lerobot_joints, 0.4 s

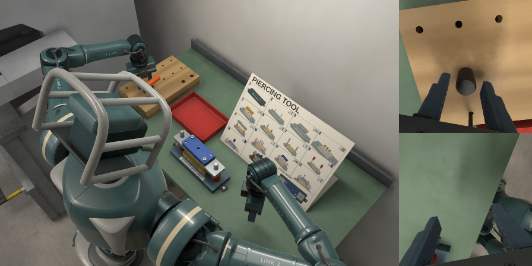R joints 109 71 -108 139 -86 86 -47, 302 -250 152, 1 0 -100, -92 -40 0, 66. L joints 98 65 -111 84 -85 76 -99, 482 436 88, 1 0 -100, 90 -44 0, 40. Torso joints 425. Base. Camera -148 -455 1160, 44 41 -80, 66 -75 -2
{"right_j1.pos": 108.8, "right_j2.pos": 71.2, "right_j3.pos": -107.7, "right_j4.pos": 138.9, "right_j5.pos": -86.3, "right_j6.pos": 85.7, "right_j7.pos": -46.7, "right_grip.pos": 60, "left_j1.pos": 98.3, "left_j2.pos": 65.5, "left_j3.pos": -111.4, "left_j4.pos": 83.9, "left_j5.pos": -85.3, "left_j6.pos": 76.3, "left_j7.pos": -99.1, "left_grip.pos": 36, "t1.pos": 424.6, "forward.pos": 0.0, "left.pos": 0.0, "turn_left.pos": 0.0}

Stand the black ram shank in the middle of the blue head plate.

{"right_j1.pos": 108.8, "right_j2.pos": 71.1, "right_j3.pos": -107.7, "right_j4.pos": 138.9, "right_j5.pos": -86.3, "right_j6.pos": 85.7, "right_j7.pos": -46.7, "right_grip.pos": 60, "left_j1.pos": 97.1, "left_j2.pos": 65.2, "left_j3.pos": -111.6, "left_j4.pos": 83.5, "left_j5.pos": -85.5, "left_j6.pos": 75.0, "left_j7.pos": -99.1, "left_grip.pos": 36, "t1.pos": 424.6, "forward.pos": 0.1, "left.pos": 0.0, "turn_left.pos": 0.0}
